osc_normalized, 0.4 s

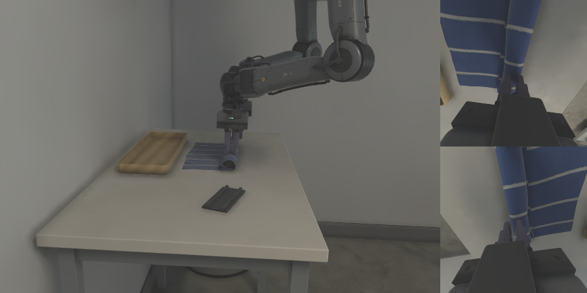R 243 -88 58, 0 0 -100, 100 -3 0, 14. L 258 82 49, 0 1 -100, -100 3 0, 14. Base. Camera 236 1229 374, 5 -96 -26, -100 -6 3

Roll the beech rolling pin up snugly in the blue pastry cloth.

[0.049, -0.001, -0.028, 0.000, 0.000, 0.000, 0.70, 0.204, -0.007, -0.001, 0.000, 0.000, 0.000, 0.70, 0.000, 0.000, 0.000]
